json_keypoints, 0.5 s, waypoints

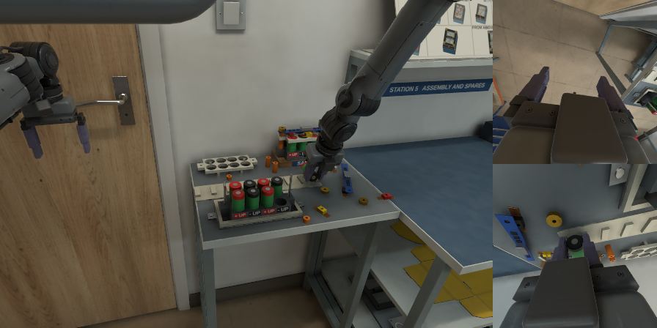R 333 -507 43, 38 -2 -92, 10 99 2, 31. L 418 146 174, 0 0 -100, 0 -100 0, 94. Base. Camera -325 -77 507, 83 -27 -49, -30 -95 2
{"right": {"points": [287.0, -504.5, 153.9, 330.1, -532.4, 42.5, 335.4, -481.7, 43.5]}, "left": {"points": [418.1, 146.4, 293.6, 418.1, 89.4, 173.6, 418.1, 203.4, 173.6]}, "base": [0.0, 0.0, 0.000]}

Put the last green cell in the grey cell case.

{"right": {"points": [294.5, -485.5, 237.3, 300.1, -483.4, 117.0, 311.9, -467.5, 119.5]}, "left": {"points": [418.4, 146.0, 293.7, 418.4, 89.0, 173.7, 418.5, 203.0, 173.7]}, "base": [-0.2, -0.2, 0.000]}
